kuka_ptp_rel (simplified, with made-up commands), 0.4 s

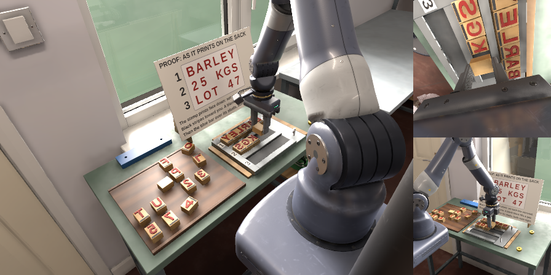R joints 30 48 99 0 33 -120, 416 -202 68, 1 0 -100, 100 1 1, 39. Torso joints 507. Base. Camera -56 364 621, 63 -46 -63, -64 -77 -8

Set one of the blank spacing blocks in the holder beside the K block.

PTP_REL {A1 0.00, A2 0.76, A3 -0.24, A4 -0.04, A5 -0.50, A6 0.29}
GRIP(29.0)
